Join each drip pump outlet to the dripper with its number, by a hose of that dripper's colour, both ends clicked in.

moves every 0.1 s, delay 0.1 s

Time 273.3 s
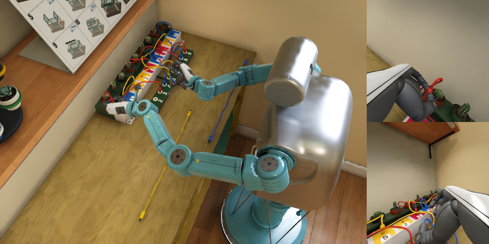C554 R487773515421556524503464593027t516518606i516576608m507544574e578778519 L424778482463545581590496544002t519466606i519443608m506454562e501752392

R513499514507486491500
R512499514507485491500
R512500514507485490500
R513500514507485490500e527478528
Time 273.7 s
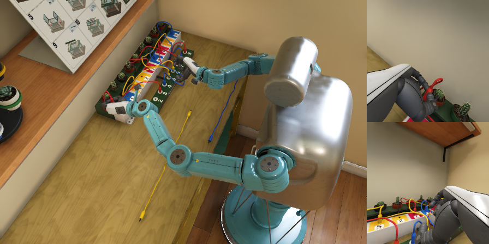C554 R492772520426565514477456587027t516518606i516576608m507544574e590773532 L424778482463545581590496544002t519466606i519443608m506454562e501752392

R513499514507486491500e528476526
R513499514507486491500
R512499514506485491500
R512500514506485490500
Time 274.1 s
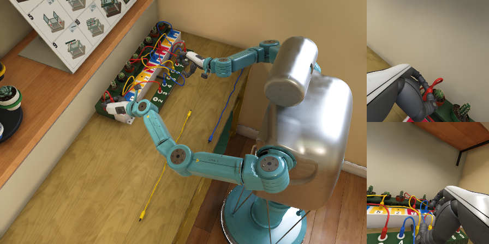C554 R498773526434574506453452574027t516518606i516576608m507544574e602763542 L424778482463545581590496544002t519466606i519443608m506454562e501751392

R512500513506486491500
R507500508504492495500
R502499503
hold
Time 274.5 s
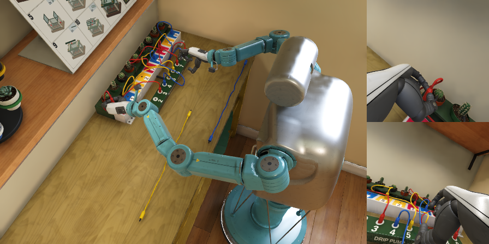C554 R503773530441581501437453562027t516518606i516576608m507544574e611754548 L424778482463545581590496544002t519466606i519443608m506454562e501751392

R500500500500500500500
hold
L502501501500500501500
L511508505502500504500
L520515510505500508500
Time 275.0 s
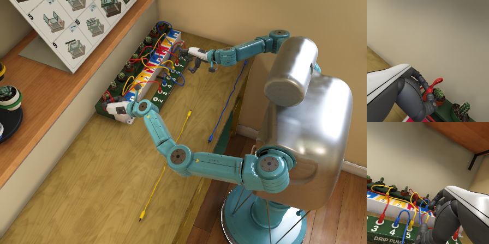C554 R503773530441581501437453562027t516518606i516576608m507544574e611754548 L424778483462545581590497544002t519466606i519443608m506454562e501752392

L517519509506500509500
L508520504505500507500
L502514501
hold
